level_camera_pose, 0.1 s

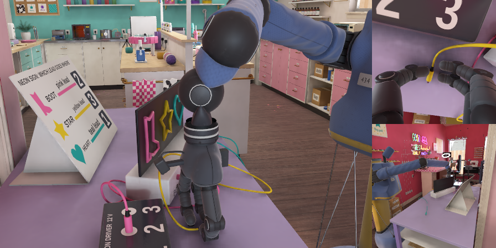R 25 385 575, 1 100 0, -29 0 96, 18, tips 0 -21 159, 15 20 160, -15 19 160. Base. Camera 391, 0 30 95, 100 1 0
R506596394501600500471500596018t500500500i500500500m500500500 B500500500

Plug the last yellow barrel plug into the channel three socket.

R507596393501600500480500598018
